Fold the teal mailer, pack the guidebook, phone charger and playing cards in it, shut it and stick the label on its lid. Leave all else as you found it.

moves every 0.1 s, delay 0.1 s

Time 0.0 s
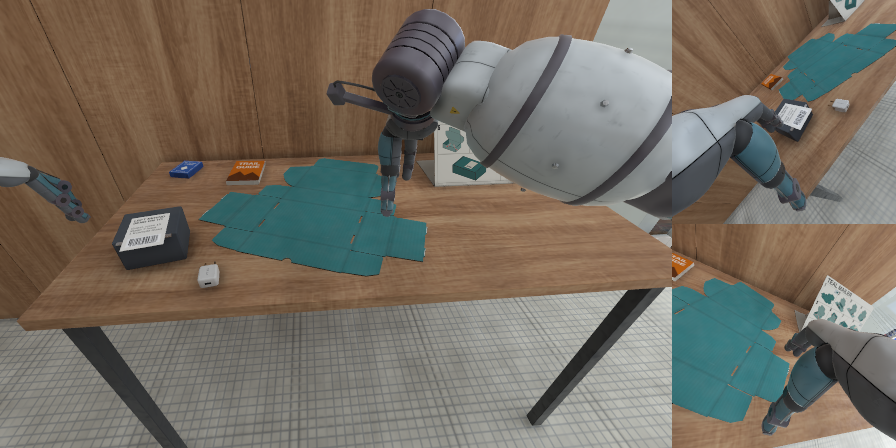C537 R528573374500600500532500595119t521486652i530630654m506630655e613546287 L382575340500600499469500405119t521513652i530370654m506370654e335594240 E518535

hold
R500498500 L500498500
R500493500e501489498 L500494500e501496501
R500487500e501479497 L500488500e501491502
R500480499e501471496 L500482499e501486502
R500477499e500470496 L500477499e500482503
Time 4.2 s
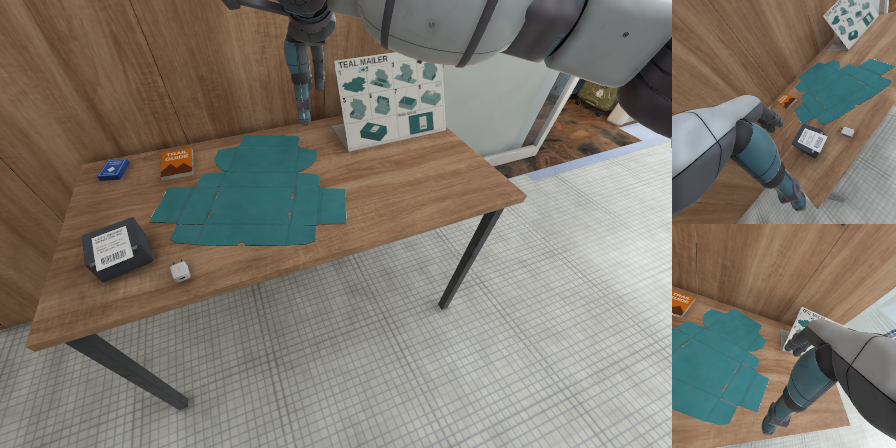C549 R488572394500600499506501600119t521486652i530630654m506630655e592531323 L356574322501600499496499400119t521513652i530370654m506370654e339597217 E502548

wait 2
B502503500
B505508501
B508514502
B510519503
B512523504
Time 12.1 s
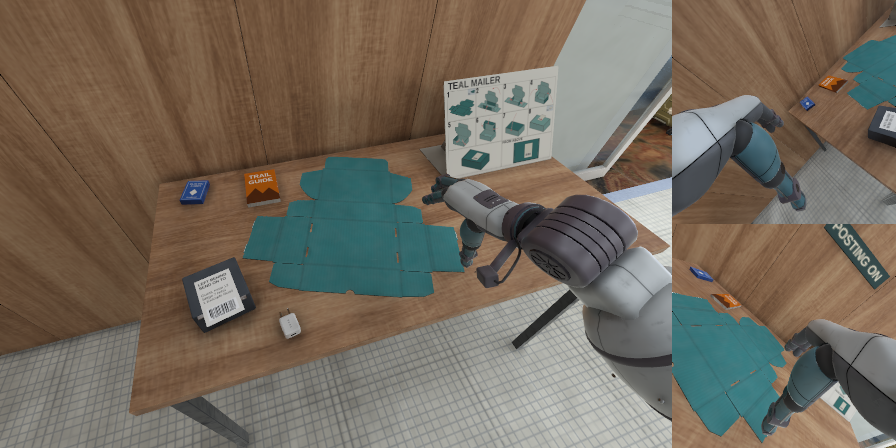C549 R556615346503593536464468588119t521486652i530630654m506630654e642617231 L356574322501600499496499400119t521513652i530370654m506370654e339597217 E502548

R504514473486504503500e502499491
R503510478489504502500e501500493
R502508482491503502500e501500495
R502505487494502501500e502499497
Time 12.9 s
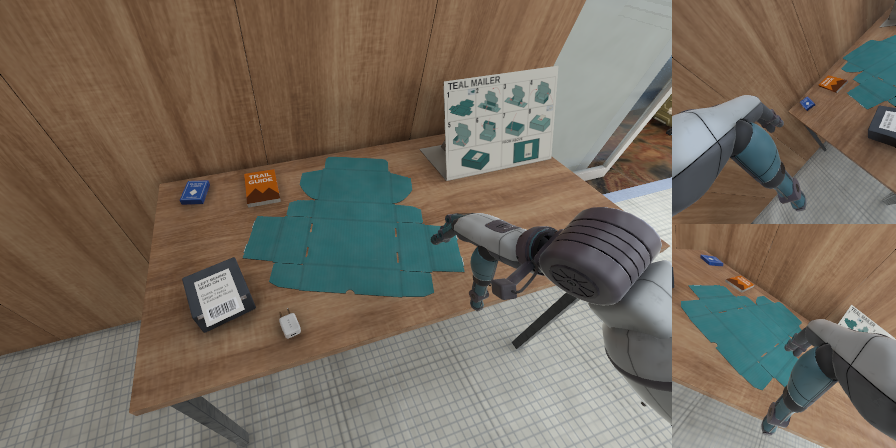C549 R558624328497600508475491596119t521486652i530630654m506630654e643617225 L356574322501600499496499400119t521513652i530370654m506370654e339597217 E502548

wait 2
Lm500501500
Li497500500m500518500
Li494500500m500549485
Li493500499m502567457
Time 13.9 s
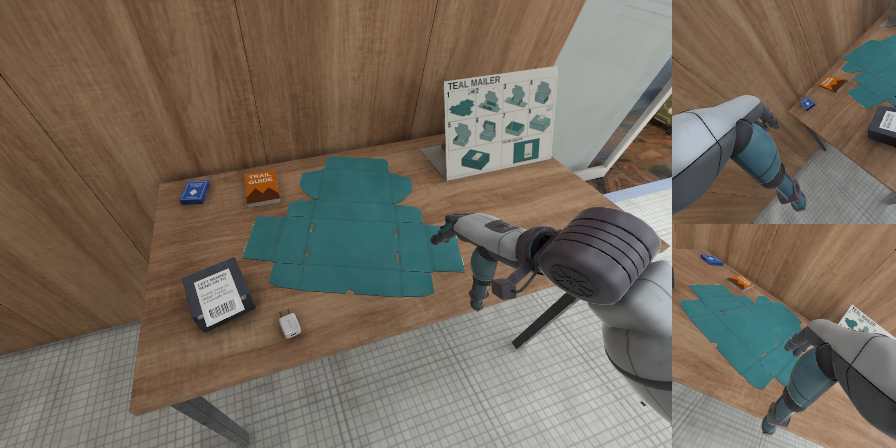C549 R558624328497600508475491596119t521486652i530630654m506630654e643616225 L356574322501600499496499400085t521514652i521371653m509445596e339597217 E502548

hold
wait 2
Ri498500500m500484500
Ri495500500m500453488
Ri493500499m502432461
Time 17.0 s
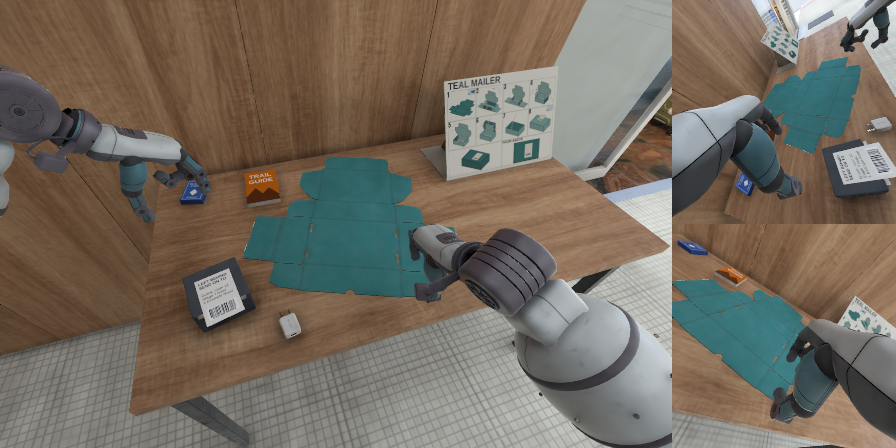C549 R543636333499600509489491599031t524522638i524593635m508555593e625633233 L426604356500600499425499433060t522497653i522387655m508445593e344591257 E502548

R488510503500503500500 L550521525500516500500
R488510504500503500500 L550521525500517500500
R487510504500503500500 L550521525501517500500
R487509504501504500500 L550521524501516500500
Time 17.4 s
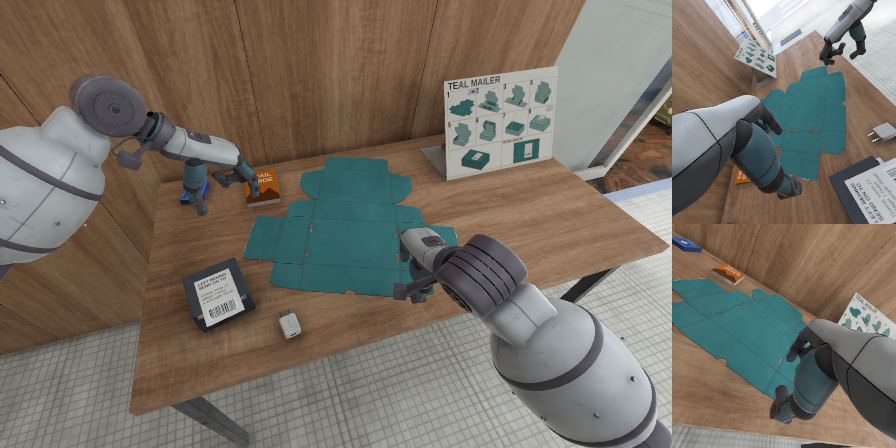C549 R538640335500600510494490599030t524523634i524593635m508555593e619638235 L446613366500600499412499453060t522497653i522387655m508445593e360602275 E502548

R488509503501504500500 L549521524501516500500
R487510503500503500500 L550521525501516499500
R488510504500503500500 L550521525501516500500
R487510504501503501500 L550521525500516500500
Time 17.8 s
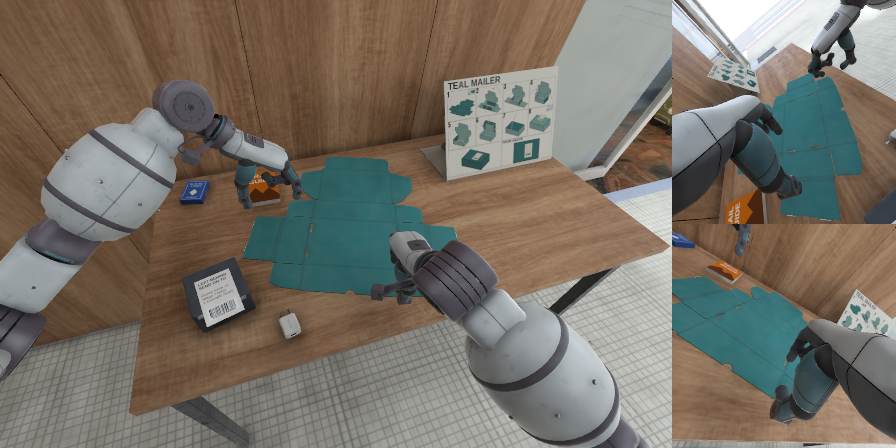C549 R533644336501599510499490599030t524523634i524593635m508555593e612642236 L466621375500600499403500474060t522497653i522387655m508445593e377607290 E502548

R488510504501504501500 L549522525500516500500
R488510503500503500500 L548524524501516500500
R488510503500503500500 L544530521501515500500
R489511504501503500500 L536538518501512500500
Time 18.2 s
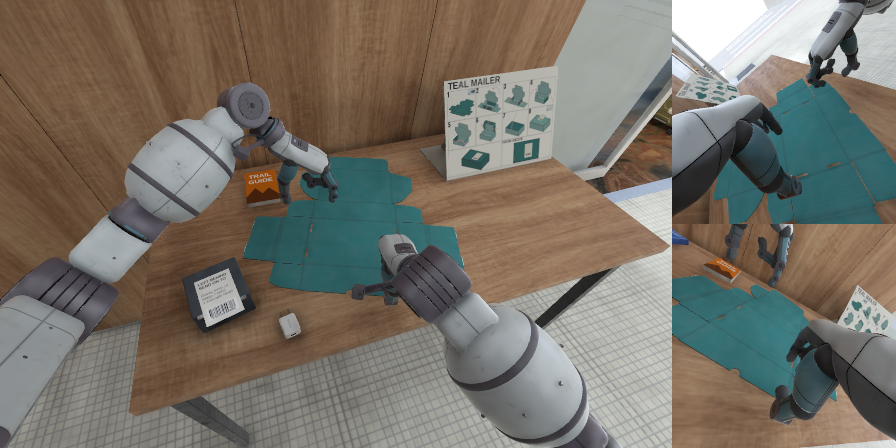C549 R528648338501599511504489599030t524523634i524593635m508555593e606645237 L486631385500600499400500497060t522497653i522387655m508445593e397608304 E502548

R490513503500503500500 L522547511501507500500
R491512503500502500500e493503500 L509549505501503500500
R493512502e496502499 L501543501
R495512502501501500500e498502497 L499533500
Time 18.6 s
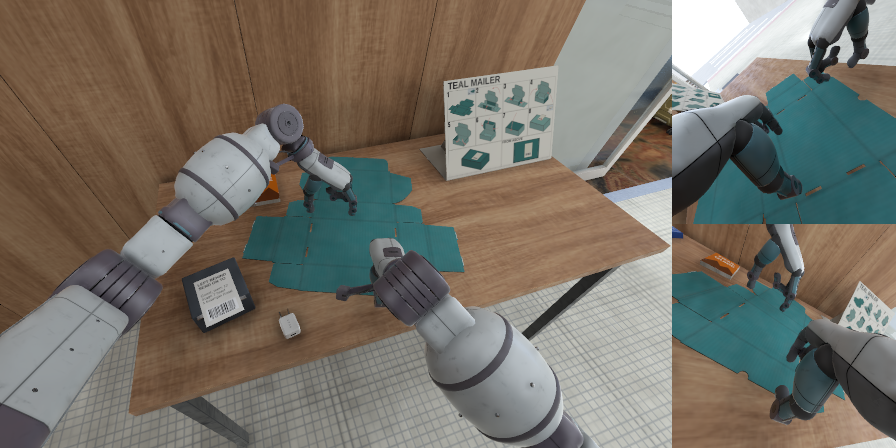C549 R524653339501599511507489599030t524523634i524593635m508555593e600647237 L497648390500600499400500509060t522497653i522387655m508445593e410611307 E502548

R498512501 L500524500
R500510501 L500517500
R500510501 L500514501
R500509501 L500514499
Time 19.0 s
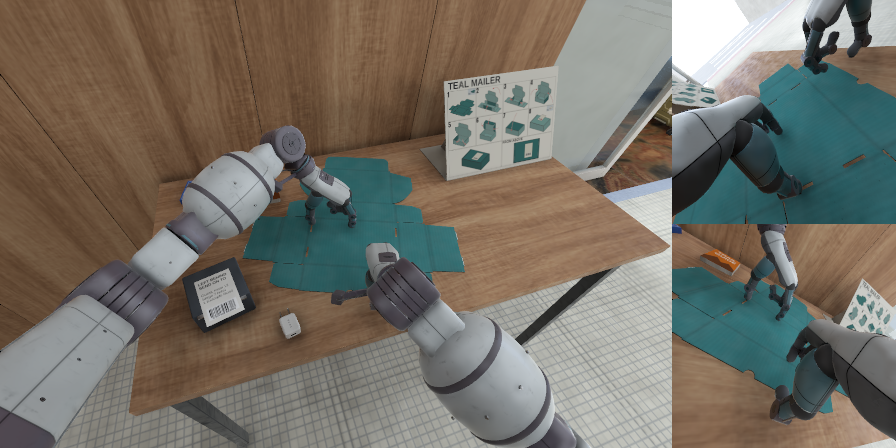C549 R523657340501599511508488599030t524523634i524593635m508555593e600648236 L497659390500600500400500509060t522497653i522387655m508445593e411615305 E502548

R500508501 L499515496
R501507501 L499518493
hold
L499518496
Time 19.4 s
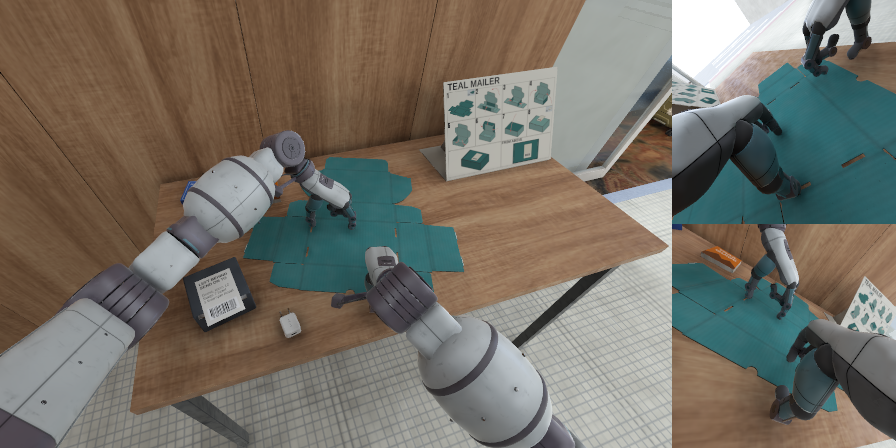C549 R523661341501599512508488599030t524523634i524593635m508555593e600649235 L497660391501600501400501509060t519497653i520388654m508445593e411616305 E502548

hold
Lt505500501i503498500
Lt506499501
Lt507499501i504498500
R500500503
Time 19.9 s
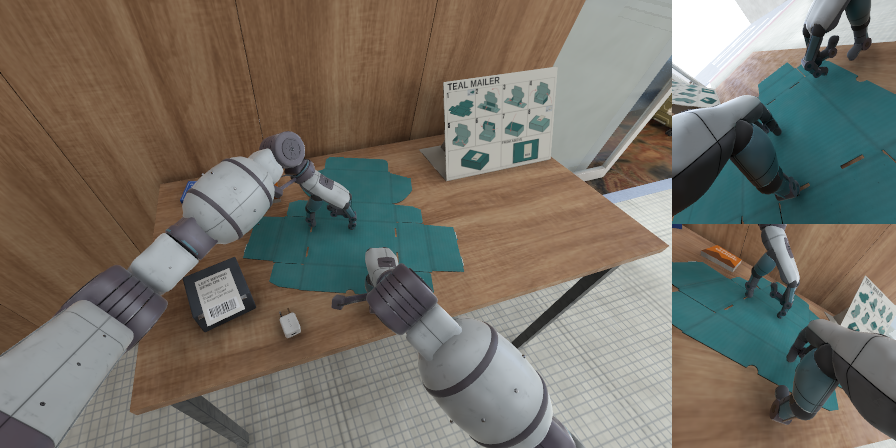C549 R523661340501599512508488599030t524523634i524593635m508555593e600649235 L497660390501600501400501509061t518498653i519388654m508445593e411616305 E502548

R500500504 Lt508499501i505498501
Lt508499501
Lt509499501i505498501
Li505498501
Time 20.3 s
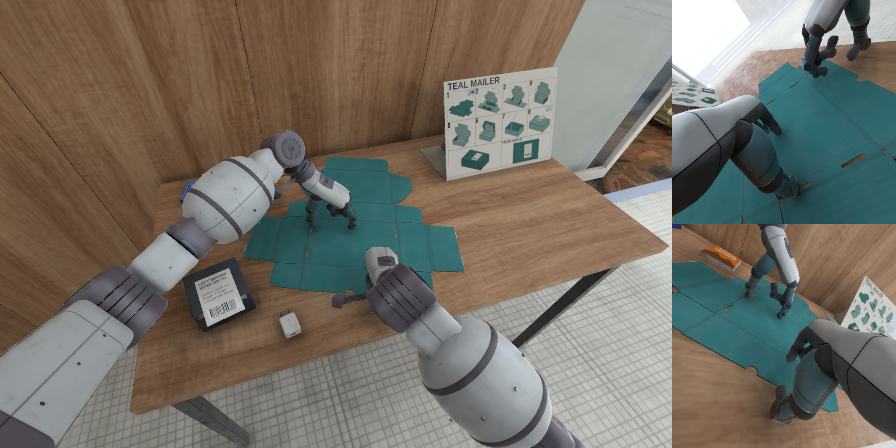C549 R523661341501599512508488599030t524523634i524593635m508555593e600649235 L497660390501600501400501509061t519497653i521387654m508445593e411616304 E502548

Lt509499501
hold
R500502502 Lt510499501
R500506503 Lt505497500i501503500m500500499
R500510503 Lt503491501i500509501m500500496
R500511502 Lt503485501i501516501
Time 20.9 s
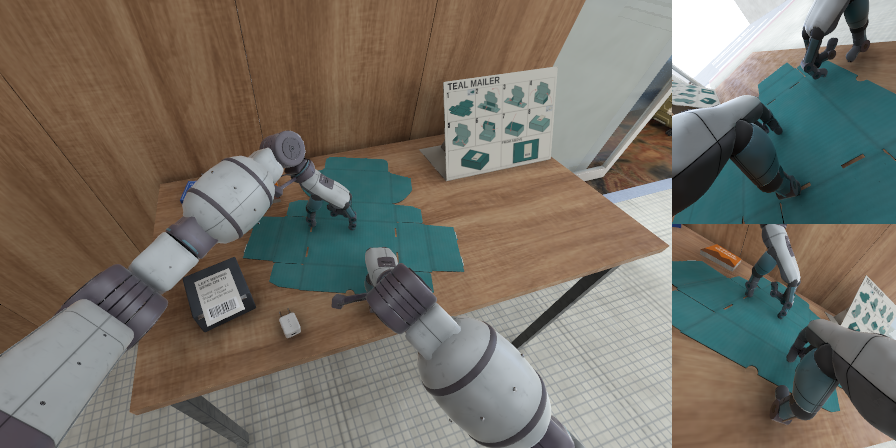C549 R523663341501599512508488599030t524523634i524593635m508555593e600649235 L497660390501600501400501509061t519498653i522386654m508445593e411616305 E502548

R500508503 Li501515501m500500496
R500506506 Lt504488501i502512501m500500496
R500503509 Lm500500496
R501503510 Lt503493500i502509501m500500496
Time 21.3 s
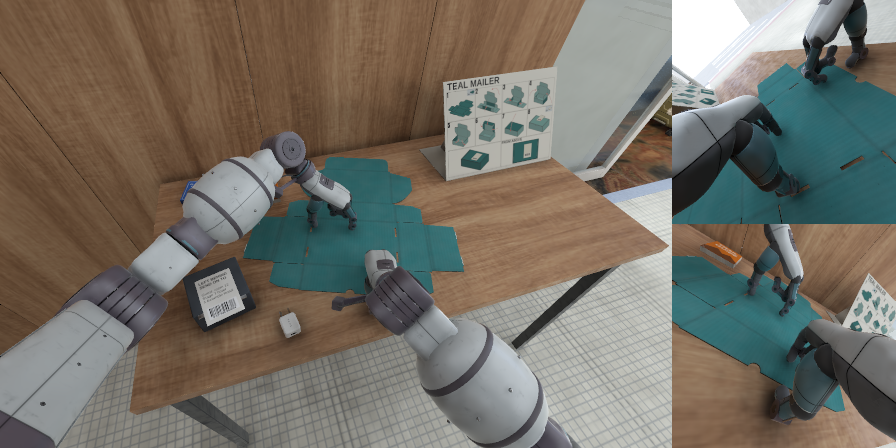C548 R523665342501599512508488599030t524523633i524593635m508555593e600649234 L497660390501600501400501509057t519494654i520388654m508445587e411616305 E502548

R501502511 Lt503497500i502505501m500500496
R501502510 Lm500500496
R500502508 Lt503499500i502504500
R501503507t501502500 Lt503499500i502503500m500500501
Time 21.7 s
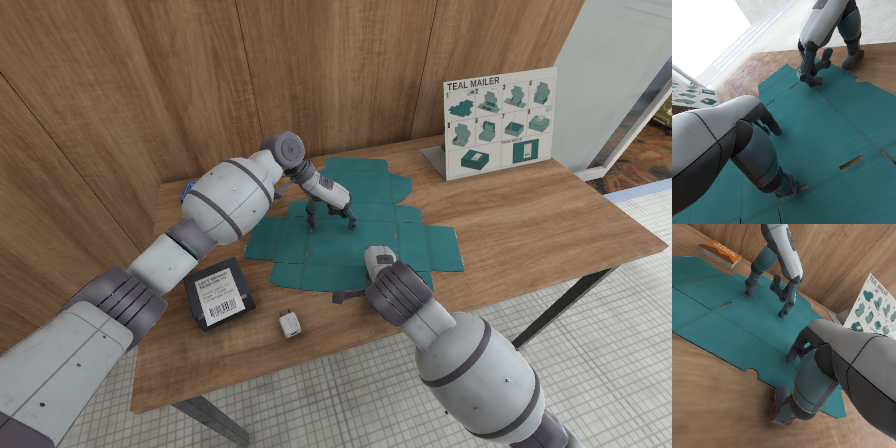C548 R523665345501599511508489599032t523522634i524593635m508555593e599649236 L497660390502600501400502509057t519494653i519388654m508445582e411616305 E502548

Li502504500m500500503
Lt502498500i502505501m500500504
Rt501504498 Lm500500504
R500504506t501505498 Lm500500504
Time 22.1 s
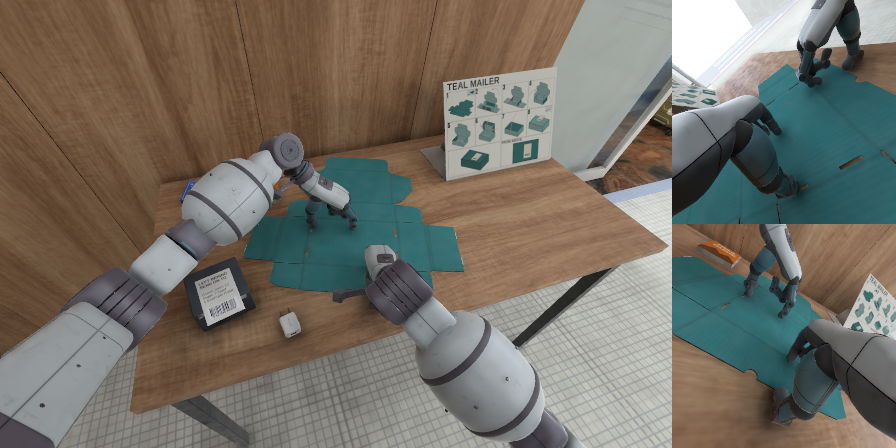C548 R523665345501599511508489599033t524521635i524593635m508555593e599649237 L497661390502600501400502509058t519495653i519387654m508445585e411617304 E502548

R500502506
R500500507t501506497 Lm500500502
R500499507 Lt502498501i502504501m500500502
R500498507
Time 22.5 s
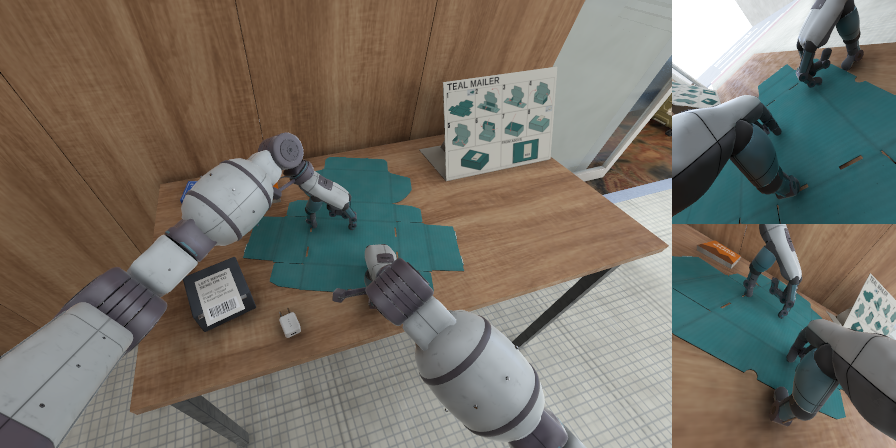C548 R523664345501599511508489599032t523522635i524593635m508555593e599649237 L497661390503600501400502509058t519495653i519387654m508445589e411617304 E502548

R500497506t502506496
R500496507e501498507
R500495508499500500500e500497510 Lt502499500m500500501
R500493510t502506496e498497511
